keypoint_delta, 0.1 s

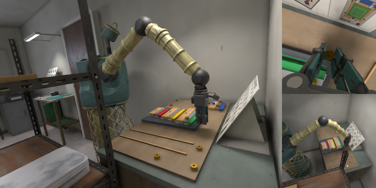R 298 331 755, 1 100 0, -59 1 -80, 23. Camera 404, -2 19 98, 99 12 0

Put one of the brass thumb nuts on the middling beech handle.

R486457517482500483515499516
